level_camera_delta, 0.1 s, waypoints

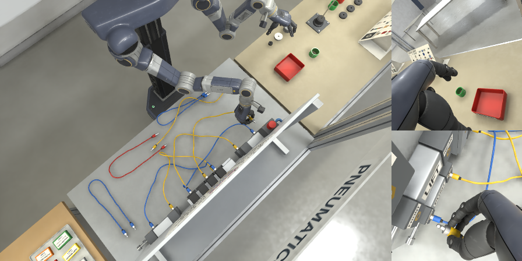R 284 1145 343, 60 80 3, -63 49 -60, 9, tips 14 35 124, 23 58 125, 6 59 125, -10 43 56, -22 42 51. L 427 1021 755, 21 98 -3, -96 21 17, 96, tips 15 12 123, 24 -106 124, 6 -106 125, -10 -40 66, -21 -39 60. Base. Camera 2173, 0 97 24, 100 0 0

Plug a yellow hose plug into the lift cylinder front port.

R506502493500501499491t504523491i498488495m499489495r500500500l500500500 L499500500 B500500500
